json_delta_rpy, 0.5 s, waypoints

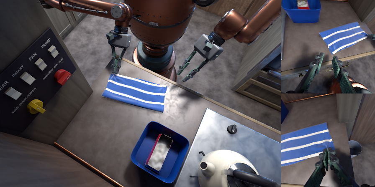R 501 0 28, 65 15 -74, 23 -97 0, 1. L 404 315 98, 56 -27 -78, -44 -90 0, 32. Camera 847 336 758, -36 -20 -91, -49 87 0

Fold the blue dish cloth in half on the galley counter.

{"right": {"position": {"x": 8.7, "y": 4.9, "z": 22.0}, "rotation": {"roll": -0.1, "pitch": 0.1, "yaw": -0.1}, "grip": 0.00}, "left": {"position": {"x": 0.2, "y": 0.1, "z": 0.5}, "rotation": {"roll": -0.3, "pitch": 0.3, "yaw": 0.0}}}
